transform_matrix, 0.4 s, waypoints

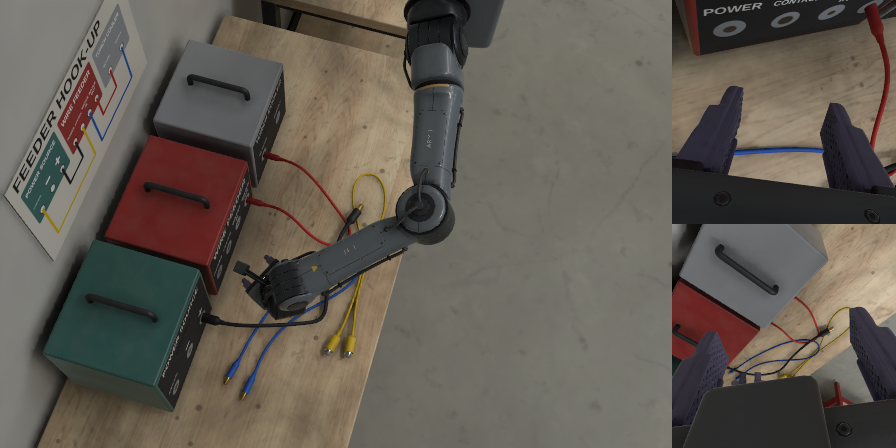R 454 59 552, 2 13 -99, -81 -57 -9, 94. L 376 591 155, 35 -55 -76, -64 -73 23, 59. Base. Camera 205 1256 1913, 1 -41 -91, -100 -6 2
right matrix: 0.581 -0.814 0.020 0.454 -0.809 -0.574 0.126 0.059 -0.092 -0.089 -0.992 0.552; gripper: 0.094
left matrix: 0.685 -0.639 0.351 0.376 -0.405 -0.734 -0.545 0.591 0.606 0.231 -0.761 0.155; gripper: 0.059
base: 0.000 0.000 0.000

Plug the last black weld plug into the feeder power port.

right matrix: 0.581 -0.814 0.020 0.454 -0.809 -0.574 0.127 0.060 -0.092 -0.090 -0.992 0.552
left matrix: 0.592 -0.804 0.062 0.315 -0.575 -0.475 -0.666 0.528 0.564 0.359 -0.743 0.165
